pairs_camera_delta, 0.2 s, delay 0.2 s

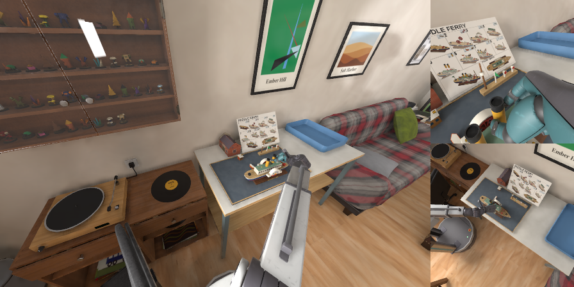R 403 104 980, -55 34 76, 61 -46 64, 0, tips 15 32 121, 16 64 122, 7 32 70, -7 29 63, -17 31 56. Base. Camera 812, 0 -81 -58

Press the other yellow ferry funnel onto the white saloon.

position x=-2 y=+7 z=+6 grip=-1 thumb thumb_x=+1 thumb_y=+9 thumb_z=-3 index index_x=+1 index_y=-9 index_z=-2 middle middle_x=+0 middle_y=+0 middle_z=+0 ring ring_x=+0 ring_y=+0 ring_z=-1 little little_x=+1 little_y=+0 little_z=+1 | base forward=+0 left=+0 turn_left=+0.0
